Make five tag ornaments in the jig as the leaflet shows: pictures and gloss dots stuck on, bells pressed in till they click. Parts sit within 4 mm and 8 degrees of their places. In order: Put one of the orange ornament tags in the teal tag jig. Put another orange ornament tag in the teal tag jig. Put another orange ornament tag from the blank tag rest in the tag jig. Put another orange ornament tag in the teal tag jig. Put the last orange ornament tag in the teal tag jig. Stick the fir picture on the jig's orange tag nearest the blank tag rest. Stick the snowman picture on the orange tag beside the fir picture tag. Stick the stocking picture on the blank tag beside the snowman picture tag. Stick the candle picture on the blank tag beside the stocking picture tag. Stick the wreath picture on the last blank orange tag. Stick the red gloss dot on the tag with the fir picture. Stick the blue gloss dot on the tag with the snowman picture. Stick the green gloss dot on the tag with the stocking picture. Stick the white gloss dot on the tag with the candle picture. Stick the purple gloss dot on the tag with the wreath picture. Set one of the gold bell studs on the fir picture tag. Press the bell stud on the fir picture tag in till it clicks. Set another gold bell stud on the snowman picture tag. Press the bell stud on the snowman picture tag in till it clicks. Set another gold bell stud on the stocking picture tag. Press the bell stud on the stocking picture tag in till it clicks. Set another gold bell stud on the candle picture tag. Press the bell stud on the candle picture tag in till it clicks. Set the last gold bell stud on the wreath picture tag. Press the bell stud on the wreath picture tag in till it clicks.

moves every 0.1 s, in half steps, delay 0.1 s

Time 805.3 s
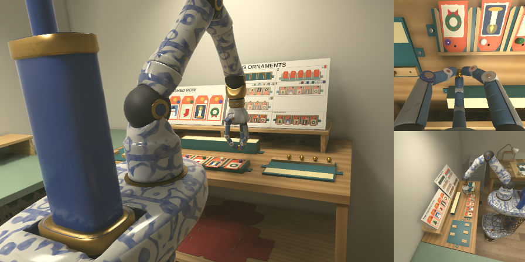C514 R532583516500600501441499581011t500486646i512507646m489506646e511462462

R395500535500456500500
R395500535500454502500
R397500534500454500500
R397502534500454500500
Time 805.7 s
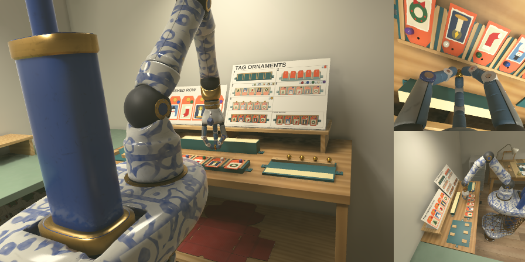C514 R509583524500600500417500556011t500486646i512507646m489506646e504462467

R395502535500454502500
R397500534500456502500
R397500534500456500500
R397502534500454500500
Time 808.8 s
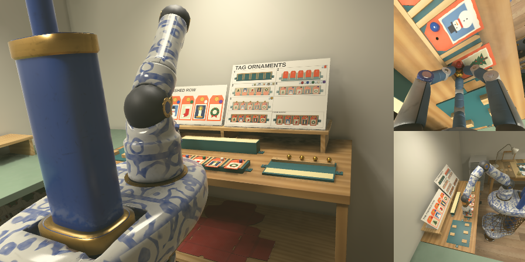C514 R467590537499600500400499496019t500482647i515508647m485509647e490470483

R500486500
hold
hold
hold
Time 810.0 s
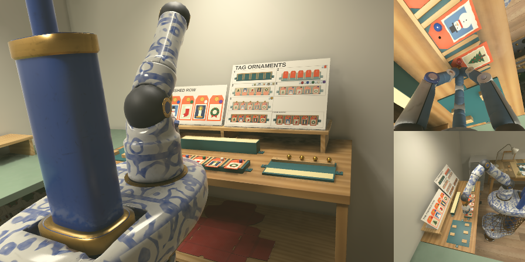C514 R467587537499600500400499496000t500492647i507504648m493504648e490469481

R500514500i493496496m507496496
R500520500t500506496i490495494m510494494
R502528500
R502532500
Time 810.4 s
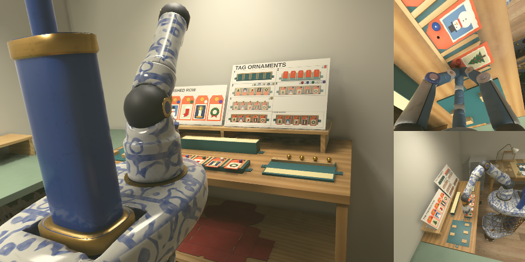C514 R466588537499600501400499496000t500492646i508503648m494503647e490470482

R504532499
R504530499
R504520501
R504508501
R502498502
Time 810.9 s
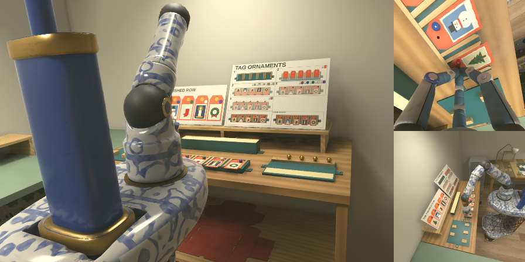C514 R467588537499600500400499496000t500492646i508504648m494504647e490470482

R502490502
R502490500
hold
R500498500t500506497i490495494m510494494
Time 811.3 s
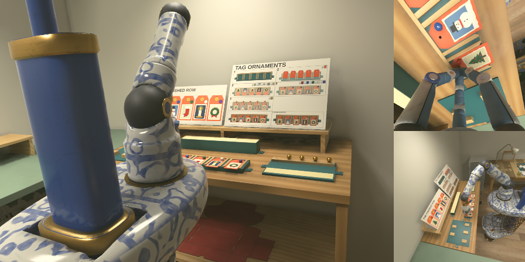C514 R467586537499600500400499496000t500493646i507503647m494503647e491469481

Rt500507496i488494493m511494493
R504500499
R525500491500512500500t500503498i493497495m506497495
R552498483500526500500t500494500i503502498m496502498
R580496473500540500500t500489501i510506500m490506500
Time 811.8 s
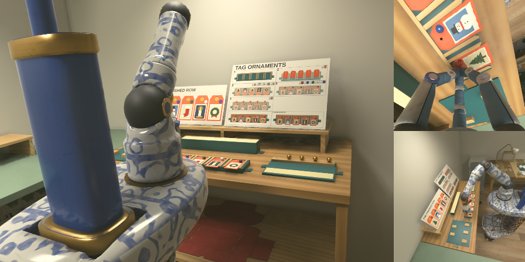C514 R471586536499600500400499502000t500492646i507503647m494504647e492467479

R595496467500548500500t500489501i510506500m490506501
R603498464500550500500
R603498464498550498500m496502500
R603498464498552498500
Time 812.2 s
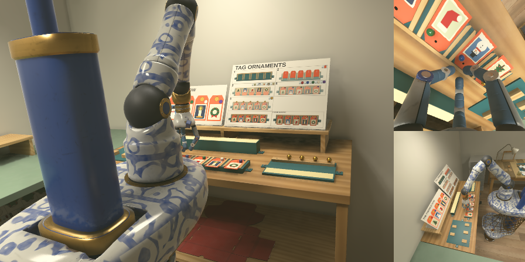C514 R491586529499600501407499536021t500481647i516509646m484509647e499464472

R603498464500552498500
R603496464500552500500
R601496464500552500500
R603498466500552498500
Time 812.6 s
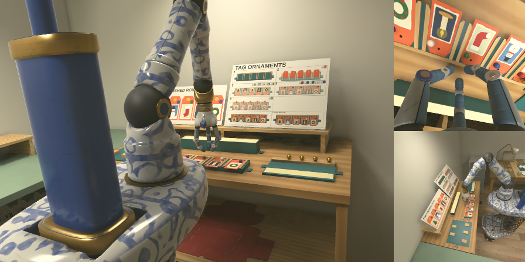C514 R513585521499600500428499569023t500481647i517509647m483510646e506462466

R603498466500550498500
R603498464500552498500
R601496464500552498500
R603496466500552500500
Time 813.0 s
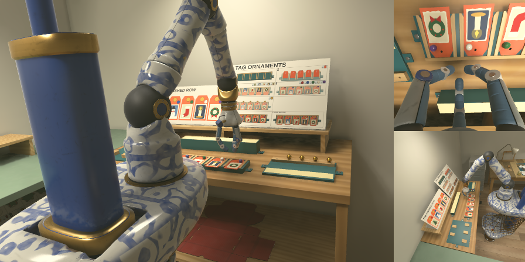C514 R535585514500600500459500591023t500480647i517509647m483510646e512463462

R603498464500548500500
R603500464500540498500
R601498466500530498500
R601500466500516498500
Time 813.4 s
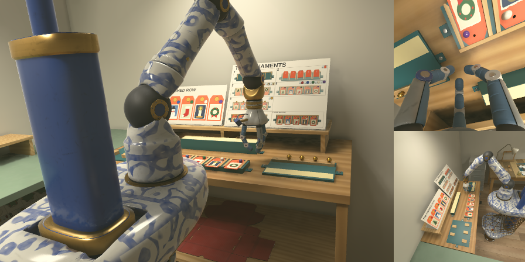C514 R557584506500600500491500600023t500480647i517509647m483510646e521467459

R601500466
R584500470
R561500477500500500500
R532500489
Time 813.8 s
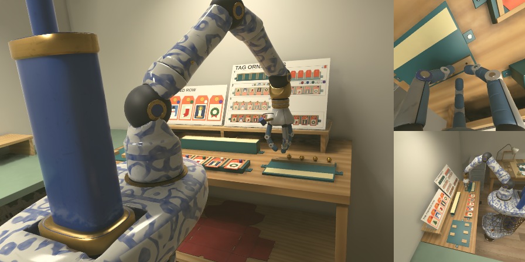C514 R577584499500600500495500600023t500480647i517509647m483510646e529473455

hold
hold
hold
R502514500
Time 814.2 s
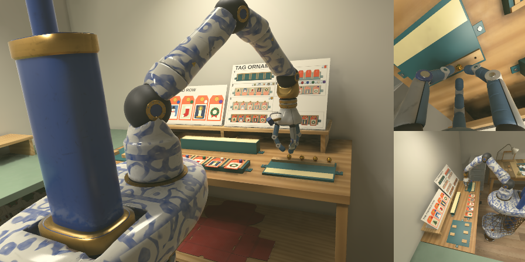C514 R579584498500600500496500600023t500480647i517509647m483510646e530473455

R502528500
R500532502500500502500
R500524502
R500514500
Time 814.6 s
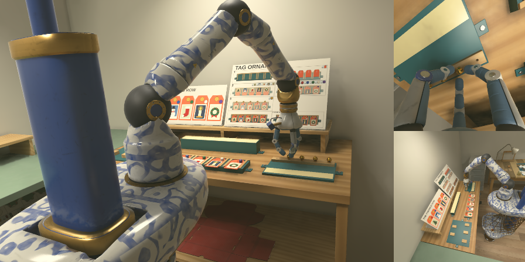C514 R580590498499600500496500600023t500480647i517509647m483510646e532477457

hold
hold
hold
Rt500505500i496498500m504498500
hold
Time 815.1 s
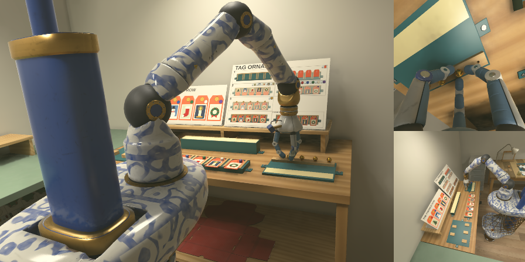C514 R580591498499600500496500600023t500481647i517509647m483510646e532477457

Rt500505500i496498500m504498500
Rt500505500i495498500m504498500
Rt500505500i495498500m504498500
Rt500501499i498499499m501499499
